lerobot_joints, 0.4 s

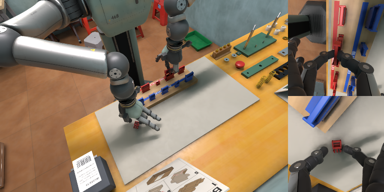R joints 105 36 -115 105 -71 7 111, 516 -192 44, 1 0 -100, 68 73 1, 30, tips 0 -26 144, 23 99 132, 0 22 146, -23 102 130. L joints 118 20 -117 118 -62 27 6, 391 69 101, -19 1 -98, 98 -1 -19, 0, tips 0 8 143, 23 -78 145, 0 -6 146, -23 -78 145. Torso joints 660. Base. Camera 841 -244 646, -56 20 -80, 48 87 -12
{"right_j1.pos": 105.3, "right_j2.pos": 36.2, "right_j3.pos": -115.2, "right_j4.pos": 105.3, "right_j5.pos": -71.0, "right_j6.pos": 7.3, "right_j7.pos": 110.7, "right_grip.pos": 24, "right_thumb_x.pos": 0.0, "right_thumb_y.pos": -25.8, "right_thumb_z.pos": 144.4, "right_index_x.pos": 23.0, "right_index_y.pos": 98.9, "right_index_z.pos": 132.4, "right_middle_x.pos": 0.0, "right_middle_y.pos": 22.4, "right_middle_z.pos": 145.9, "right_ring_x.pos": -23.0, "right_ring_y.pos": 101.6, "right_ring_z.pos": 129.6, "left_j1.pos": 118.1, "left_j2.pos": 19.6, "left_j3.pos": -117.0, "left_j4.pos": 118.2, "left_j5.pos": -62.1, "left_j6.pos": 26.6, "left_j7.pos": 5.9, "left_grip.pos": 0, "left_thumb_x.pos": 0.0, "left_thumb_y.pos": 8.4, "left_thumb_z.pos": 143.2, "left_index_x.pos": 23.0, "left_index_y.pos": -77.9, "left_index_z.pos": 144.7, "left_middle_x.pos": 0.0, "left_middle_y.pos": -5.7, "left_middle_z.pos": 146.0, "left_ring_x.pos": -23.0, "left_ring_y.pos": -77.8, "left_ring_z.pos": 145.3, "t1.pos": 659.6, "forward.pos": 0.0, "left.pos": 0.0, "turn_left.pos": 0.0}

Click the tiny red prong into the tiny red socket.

{"right_j1.pos": 105.4, "right_j2.pos": 36.3, "right_j3.pos": -115.2, "right_j4.pos": 105.3, "right_j5.pos": -71.0, "right_j6.pos": 7.3, "right_j7.pos": 110.6, "right_grip.pos": 60, "right_thumb_x.pos": 0.0, "right_thumb_y.pos": -54.6, "right_thumb_z.pos": 149.4, "right_index_x.pos": 23.0, "right_index_y.pos": 99.6, "right_index_z.pos": 131.5, "right_middle_x.pos": 0.0, "right_middle_y.pos": 52.1, "right_middle_z.pos": 150.4, "right_ring_x.pos": -23.0, "right_ring_y.pos": 102.4, "right_ring_z.pos": 128.8, "left_j1.pos": 118.1, "left_j2.pos": 19.6, "left_j3.pos": -117.0, "left_j4.pos": 118.2, "left_j5.pos": -62.1, "left_j6.pos": 26.6, "left_j7.pos": 5.9, "left_grip.pos": 0, "left_thumb_x.pos": 0.0, "left_thumb_y.pos": -17.7, "left_thumb_z.pos": 127.9, "left_index_x.pos": 23.0, "left_index_y.pos": -78.0, "left_index_z.pos": 144.6, "left_middle_x.pos": 0.0, "left_middle_y.pos": 37.1, "left_middle_z.pos": 110.0, "left_ring_x.pos": -23.0, "left_ring_y.pos": -77.4, "left_ring_z.pos": 145.5, "t1.pos": 659.6, "forward.pos": 0.0, "left.pos": 0.0, "turn_left.pos": 0.0}
